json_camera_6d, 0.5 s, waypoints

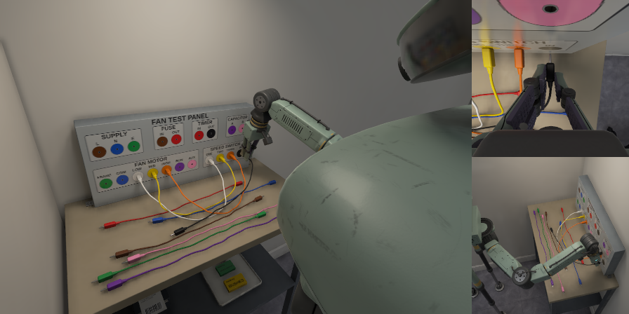R 47 -12 969, -23 72 66, 84 -20 51, 12. Base. Camera 529, 7 -89 -46
{"arm": {"position": [0.047, -0.012, 0.969], "rotation": [-0.498, -0.666, 0.556, 0.837, -0.201, 0.509], "gripper": 0.012}, "base": [0.000, 0.000, 0.000]}

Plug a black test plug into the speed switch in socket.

{"arm": {"position": [0.046, -0.009, 0.971], "rotation": [-0.499, -0.667, 0.554, 0.837, -0.204, 0.508], "gripper": 0.000}, "base": [0.000, 0.000, 0.000]}
